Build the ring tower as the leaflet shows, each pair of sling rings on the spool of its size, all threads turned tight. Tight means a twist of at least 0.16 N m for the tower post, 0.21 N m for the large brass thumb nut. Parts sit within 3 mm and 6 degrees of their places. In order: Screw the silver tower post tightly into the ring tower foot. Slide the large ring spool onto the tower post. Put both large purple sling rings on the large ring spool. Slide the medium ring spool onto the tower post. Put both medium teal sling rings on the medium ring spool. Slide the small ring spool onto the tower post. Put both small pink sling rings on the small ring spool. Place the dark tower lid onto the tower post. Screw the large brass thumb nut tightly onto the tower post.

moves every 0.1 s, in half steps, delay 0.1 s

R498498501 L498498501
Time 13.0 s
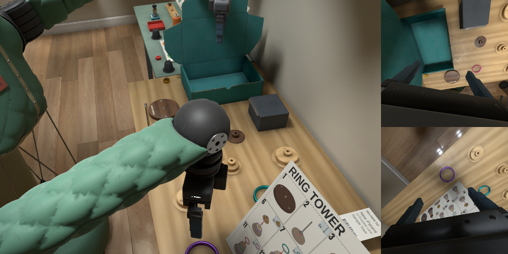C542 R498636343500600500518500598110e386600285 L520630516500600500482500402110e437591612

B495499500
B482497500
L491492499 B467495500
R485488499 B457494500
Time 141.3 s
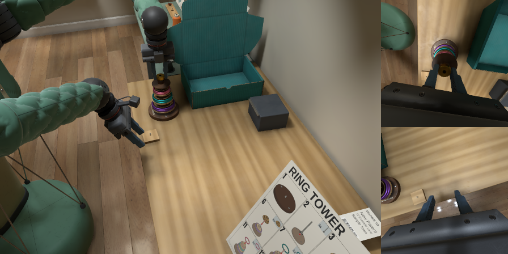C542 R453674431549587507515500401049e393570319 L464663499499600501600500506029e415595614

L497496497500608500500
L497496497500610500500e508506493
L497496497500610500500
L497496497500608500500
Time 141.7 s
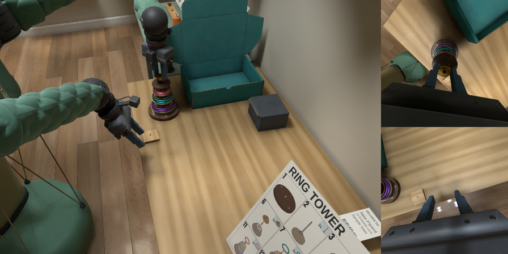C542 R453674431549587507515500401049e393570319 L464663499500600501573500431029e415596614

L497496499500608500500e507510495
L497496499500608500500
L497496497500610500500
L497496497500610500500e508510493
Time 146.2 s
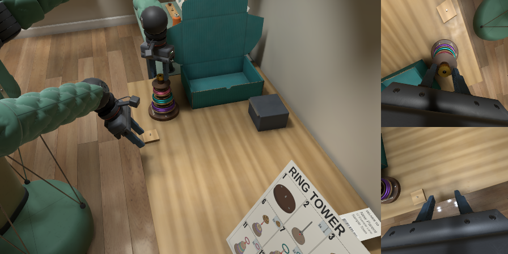C542 R453674431549587507515500401049e393570319 L464663499500600499410501543039e413590614

L497496499502500499480
hold
L497498499500500500500
L497498499
L497498499500504500500
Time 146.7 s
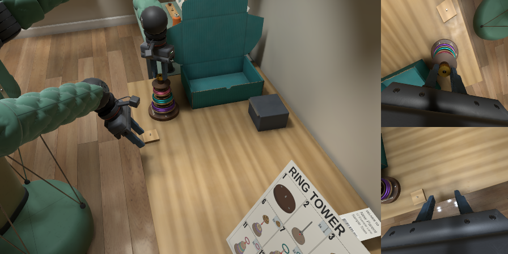C542 R453674431549587507515500401049e393570319 L464663499500600499410501543028e414589614

L497498499500526500500
L497498499500554500500
L497498499500580500500e508506493
L497498499500598500500
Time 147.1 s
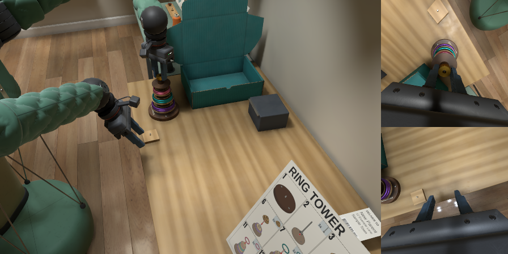C542 R453674431549587507515500401049e393570319 L464663499500600499425501566028e414590614

L497498499500604500500
L497498499500608500500e510510492
L497498499500608500500
L497498497500606500500e510508492
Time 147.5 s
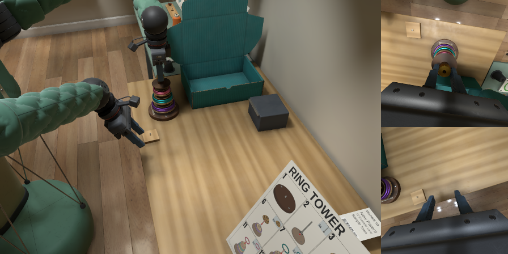C542 R454674431549587507515500401049e393570319 L464663499500600499494501600028e414592614

L497498499500606500500
L499498498500606500500
L497498499500608500500e508508493
L497498497500606500500
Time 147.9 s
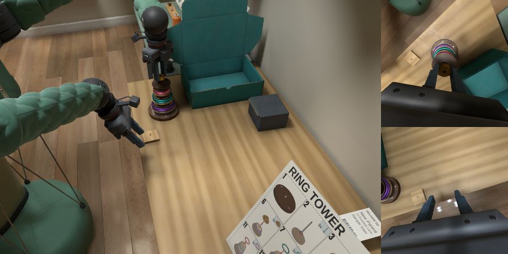C542 R453674431549587507515500401049e393570319 L464663499499600500568501573028e414594614

L497498497500606500500
L497498497500608500500e510510492
L497498497500606500500
L497498497500608500500e508506493
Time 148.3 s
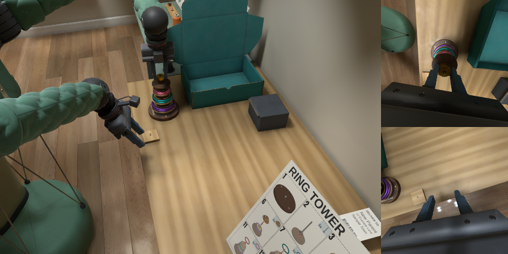C542 R454674431549587507515500401049e393570319 L464663499499600501600501502028e414595614

L497498497498606501500
L497498497500606500500
L497498497500608500500e508508493
L497498497500608500500
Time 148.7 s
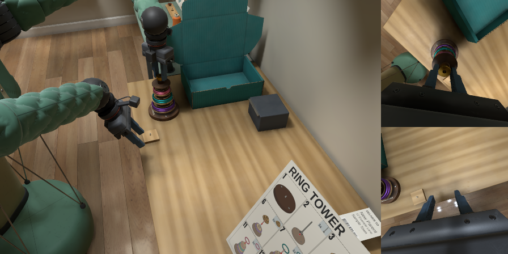C542 R453674431549587507515500401049e392570319 L464663499500600501572501430028e415597614

L497498497500608500500
L497498499501608502500e509512495
L497498499500608500500
L497498497500608500500e508508493
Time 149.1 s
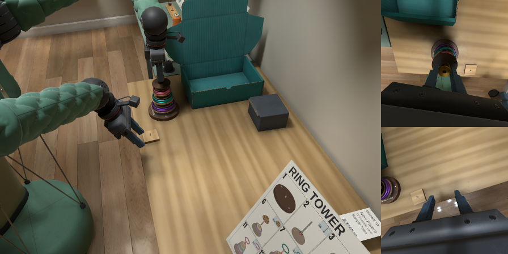C542 R453674431549587507515500401049e392570319 L464663499500600501497501400028e415598615

L497498497500604500500
L497498499500602500500e506506494
L497498499500586500500
L497498499500566500500
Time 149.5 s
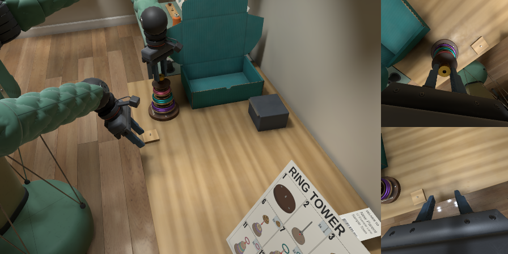C542 R453674431549587507515500401049e393570319 L464663499501600500429500430028e415599615

L497498499500536500500
hold
hold
L497498499500474500511
